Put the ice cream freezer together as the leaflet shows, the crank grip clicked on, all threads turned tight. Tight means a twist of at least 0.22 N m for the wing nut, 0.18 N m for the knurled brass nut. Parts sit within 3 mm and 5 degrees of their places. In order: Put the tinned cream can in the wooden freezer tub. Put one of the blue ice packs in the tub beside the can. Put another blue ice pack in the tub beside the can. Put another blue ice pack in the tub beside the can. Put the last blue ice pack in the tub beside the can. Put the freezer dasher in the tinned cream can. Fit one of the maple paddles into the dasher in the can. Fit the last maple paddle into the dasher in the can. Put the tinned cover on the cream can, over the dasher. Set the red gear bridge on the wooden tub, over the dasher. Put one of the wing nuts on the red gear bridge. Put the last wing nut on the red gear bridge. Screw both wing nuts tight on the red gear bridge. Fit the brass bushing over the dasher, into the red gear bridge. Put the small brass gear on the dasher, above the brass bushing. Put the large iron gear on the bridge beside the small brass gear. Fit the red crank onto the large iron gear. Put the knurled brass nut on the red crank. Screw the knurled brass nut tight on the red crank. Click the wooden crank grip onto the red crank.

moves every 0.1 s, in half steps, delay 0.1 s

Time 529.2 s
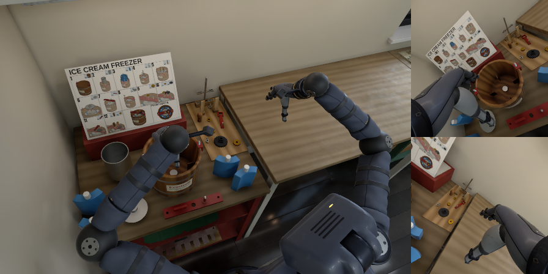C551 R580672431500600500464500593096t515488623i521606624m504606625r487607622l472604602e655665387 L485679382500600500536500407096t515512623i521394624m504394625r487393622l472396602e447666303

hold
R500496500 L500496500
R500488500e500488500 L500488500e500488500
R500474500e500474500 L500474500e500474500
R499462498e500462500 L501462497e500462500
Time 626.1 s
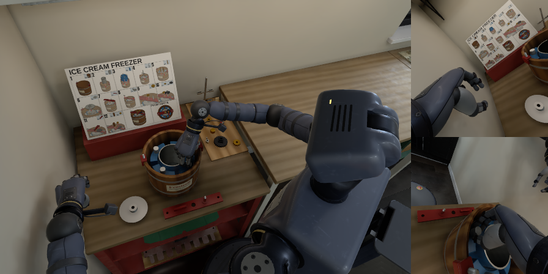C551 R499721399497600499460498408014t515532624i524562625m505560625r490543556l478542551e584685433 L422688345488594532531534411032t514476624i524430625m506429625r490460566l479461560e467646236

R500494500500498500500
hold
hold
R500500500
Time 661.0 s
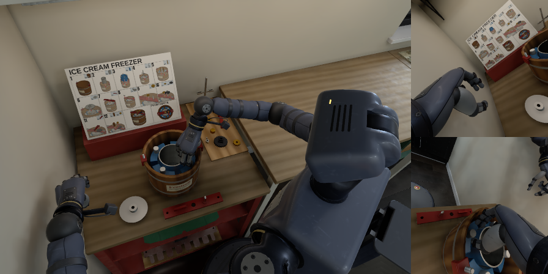C551 R500718399494600500458498409033t515523624i524571625m506571625r490540566l479539559e586684435 L422688345488594532531534411032t514476624i524430625m506429625r490460566l479461560e467646236

R500526500
R500508500
hold
Rt500504500i500496500m500497500
R500500500t500505500m500496500
Ri500496500m500496500
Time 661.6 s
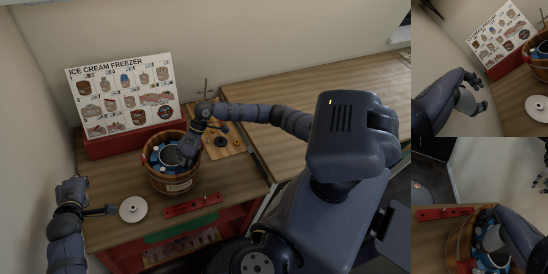C551 R500722399494600500458498409032t515524624i524570625m506570625r490540566l479539559e587685434 L422688345488594532531534411032t514476624i524430625m506429625r490460566l479461560e467646236

Rt500504500i500496500m500496500
Rt500504500i500496500m500496500
Ri500495500m500496500
Rt500504500i500495500m500496500
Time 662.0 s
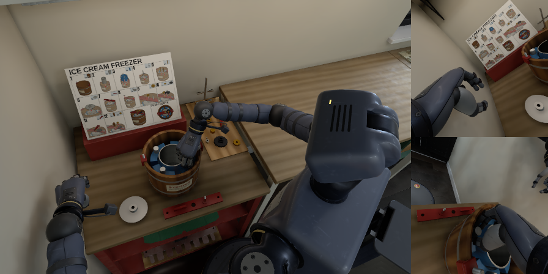C551 R500722399494600500458498409021t515529624i524564625m506565625r490540566l479539559e587685434 L422688345488594532531534411032t514476624i524430625m506429625r490460566l479461560e467646236

Rt500499500i500495500m500496500
Ri499500500m500496500
Rt500503499i499498499m500500499
Rt501511498i499496499m500498499r500500499l500501499
Rt502516496i499493498m500496498r500500497l501500497
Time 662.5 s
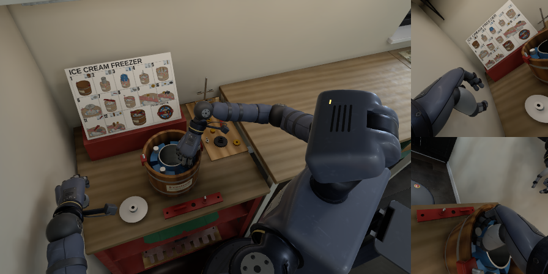C551 R500722399494600500458498409017t515529624i524561625m506561625r490540566l479539559e587685434 L422688345488594532531534411032t514476624i524430625m506429625r490460566l479461560e467646236

Rm500495498l501501497
Rt502514496i499492498m500494498r500500497
Rr500500497l501501498
Rt502515496r500500497l500500498
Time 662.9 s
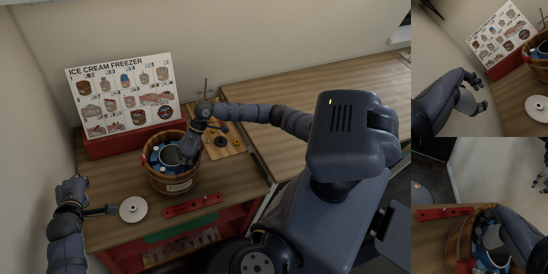C551 R500722399494600500458498409015t515531624i524561626m506561625r490540562l479540556e587685434 L422688345488594532531534411032t514476624i524430625m506429625r490460566l479461560e467646236

Ri498492497r500500497l500500498
Rt502516495m499494497r500500497l500500498
Rl500501498
Rr500501498l500501498
hold
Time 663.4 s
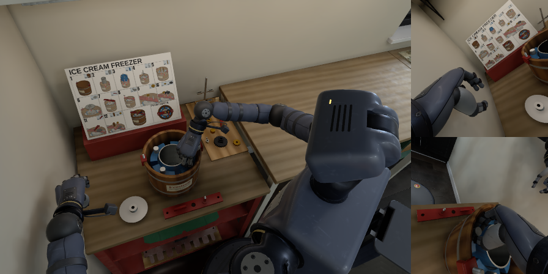C551 R500722399494600500458498409014t515531624i524561625m506560625r491540558l479540553e587685434 L422688345488594532531534411032t514476624i524430625m506429625r490460566l479461560e467646236

hold
Rr499501499l500501499
hold
hold
R500484500r500501499
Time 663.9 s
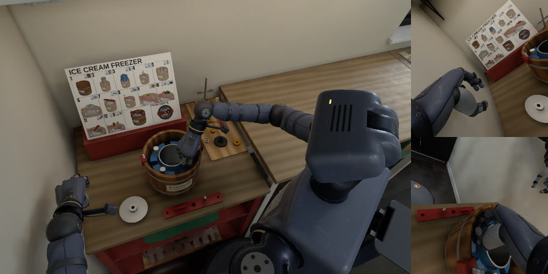C551 R500722399494600500458498409014t515531624i524561625m506560625r490541557l478542551e587685434 L422688345488594532531534411032t514476624i524430625m506429625r490460566l479461560e467646236

R502466499
R500454500
R500452500
R501452497
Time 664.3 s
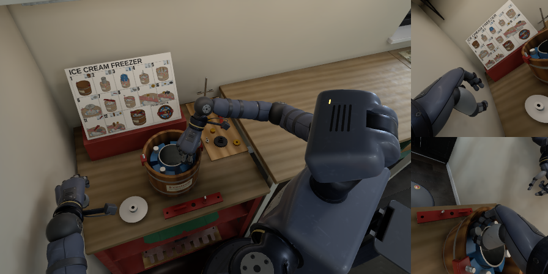C551 R500715399494600500458498409014t515532624i524561626m506560625r490542556l478542551e586684435 L422688345488594532531534411032t514476624i524430625m506429625r490460566l479461560e467646236

R501454497
R500458500
R500462500
R502474499
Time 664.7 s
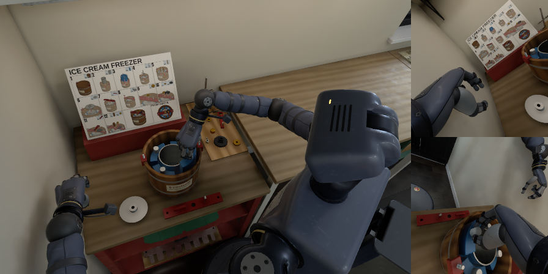C551 R500706399494600500458498409014t515532624i524561626m506560625r490542556l478542551e585680437 L422688345488594532531534411032t514476624i524430625m506429625r490460566l479461560e467646236

hold
hold
Rt501516495i498491497r500501499
R500496500
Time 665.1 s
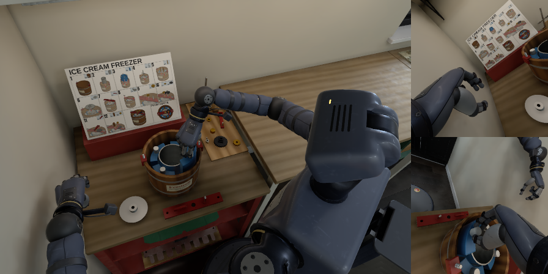C551 R500704399494600500458498409014t515532624i524561626m506560625r490542556l478542551e584679437 L422688345488594532531534411032t514476624i524430625m506429625r490460566l479461560e467646236

R499480498503500501500
R499460498
R501448497501500502500
R501446497501500502500
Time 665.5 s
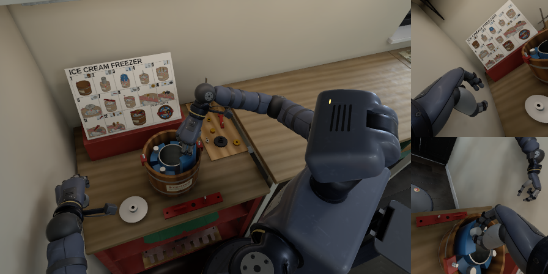C551 R500698399493600501458498409014t514532624i524561626m505560625r490543556l478542551e583676438 L422688345488594532531534411032t514476624i524430625m506429625r490460566l479461560e467646236

R501444497501500502500
R501444496501500502500
R501446496
R501446496501500502500
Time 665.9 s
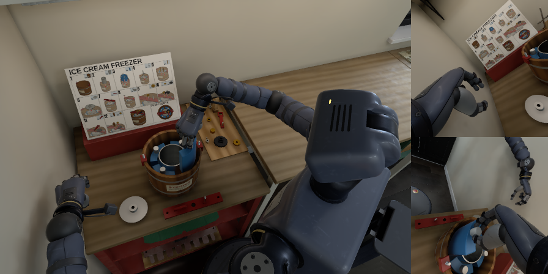C551 R500688398492600502458498409014t514532624i524561626m505560625r490543556l478542551e581673439 L422688345488594532531534411032t514476624i524430625m506429625r490460566l479461560e467646236

R501450497501500502500
R499458498501500502500
R500474500501500502500
hold
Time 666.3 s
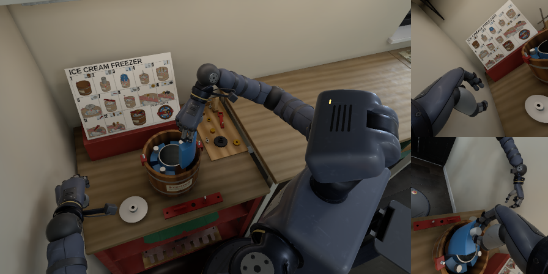C551 R500678398490600502458498409014t514532624i524561626m505560625r490543556l478542551e578668440 L422688345488594532531534411032t514476624i524430625m506429625r490460566l479461560e467646236

hold
hold
R502514499
R501532497499502498500t500515495m500495498
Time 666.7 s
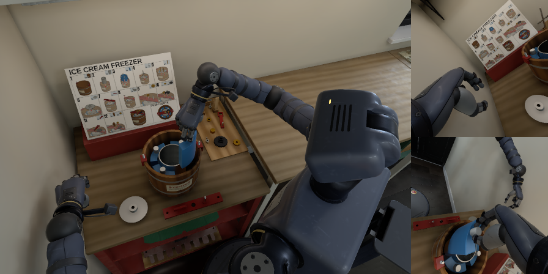C551 R500678398490599502458498409014t514532624i524561626m505560625r490543556l478542551e578668440 L422688345488594532531534411032t514476624i524430625m506429625r490460566l479461560e467646236

R499544498
R500550500499500498500
R501564502
R500576500e521530495
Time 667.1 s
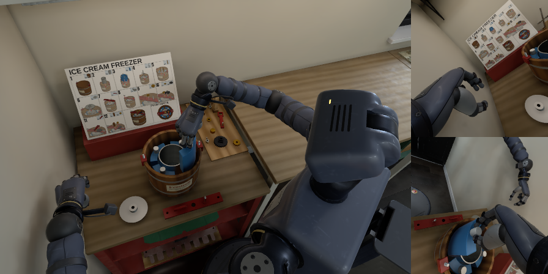C551 R500691398492600502458498409014t513532624i524561626m505561625r490543556l478542551e581674438 L422688345488594532531534411032t514476624i524430625m506429625r490460566l479461560e467646236

R498582501
R498582501
R498582501
R500578500
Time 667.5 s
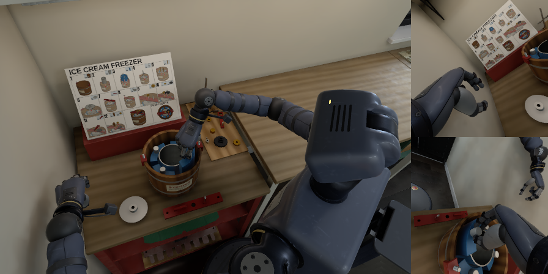C551 R499710398492600502458498409014t513532624i524561626m505561625r490543556l478542551e585681436 L422688345488594532531534411032t514476624i524430625m506429625r490460566l479461560e467646236

R500558500
R500536500
R500522500
R500516500t503515496m500494498
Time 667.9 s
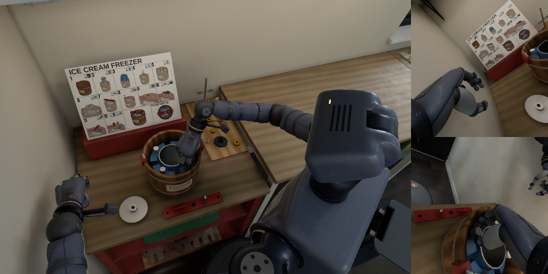C551 R499720398492600502458498409014t513532624i524561626m505561625r490543556l478542551e586685434 L422688345488594532531534411032t514476624i524430625m506429625r490460566l479461560e467646236

R500512500
R502510499
R502506499
hold
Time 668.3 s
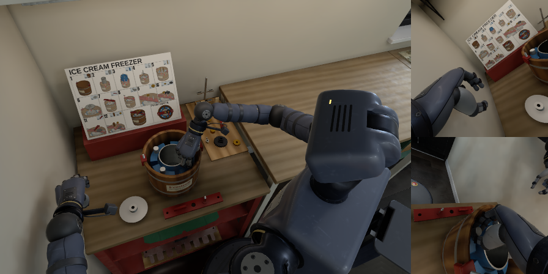C551 R499722398491600502458498409014t514532624i524561625m505560625r490543556l478542551e587686434 L422688345488594532531534411032t514476624i524430625m506429625r490460566l479461560e467646236

hold
R500506500t501512497i499493498m500496498
Rt500504499i500498499m500499499
Rt500499500i500501500m500501500
Rt500498500i500503500m500502500
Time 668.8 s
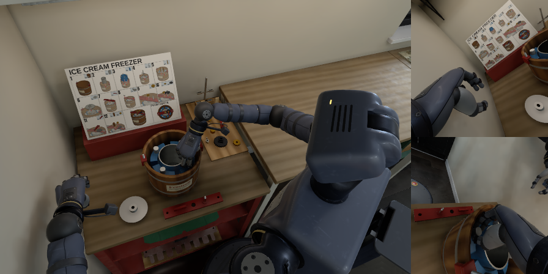C551 R500722398491600502458498409015t514530625i524561625m505560625r490543556l478542551e587686434 L422688345488594532531534411032t514476624i524430625m506429625r490460566l479461560e467646236

Rt500497499i500504500m500504500
Rt500497499i500504500m500505500
R499500498t501494499i500507500m500508500r500498504l500498504
Rt501495500r500499503l500499503
